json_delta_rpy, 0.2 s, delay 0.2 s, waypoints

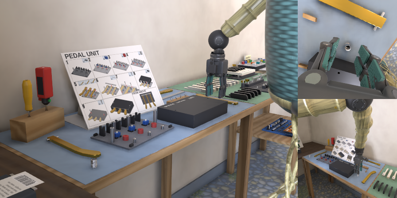R 626 -521 64, 0 0 -100, -100 -7 0, 48. Camera -124 826 432, 62 -74 -26, -76 -65 0

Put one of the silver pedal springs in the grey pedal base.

{"arm": {"position": {"x": 0.0, "y": 0.0, "z": -15.0}, "rotation": {"roll": 0.3, "pitch": -0.1, "yaw": -0.2}, "grip": 0.27}}
